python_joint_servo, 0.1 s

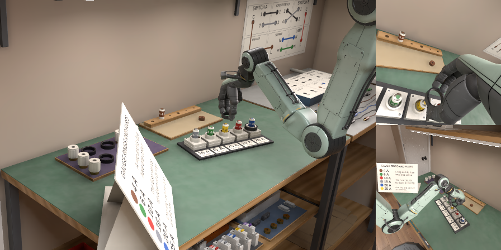R joints 21 5 119 -14 -89 19, 534 -206 115, 1 0 -100, 72 -70 0, 41, tips 19 23 149, 32 82 150, 8 84 150, -13 51 67. Torso joints 724. Base. Camera -130 1282 723, 45 -81 -38, -86 -51 8
arm.servo_j([0.366, 0.082, 2.075, -0.236, -1.548, 0.338])
arm.gripper.move(0.041)
arm.move_thumb(0.019, 0.023, 0.149)
arm.move_index(0.032, 0.082, 0.150)
arm.move_middle(0.008, 0.084, 0.150)
arm.move_ring(-0.013, 0.051, 0.067)
torso.move(0.724)
base.move(0.000, 0.000, 0.000)

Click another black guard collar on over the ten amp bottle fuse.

arm.servo_j([0.473, 0.063, 2.080, -0.173, -1.517, 0.232])
arm.gripper.move(0.026)
arm.move_thumb(0.021, 0.047, 0.144)
arm.move_index(0.030, 0.071, 0.147)
arm.move_middle(0.007, 0.074, 0.147)
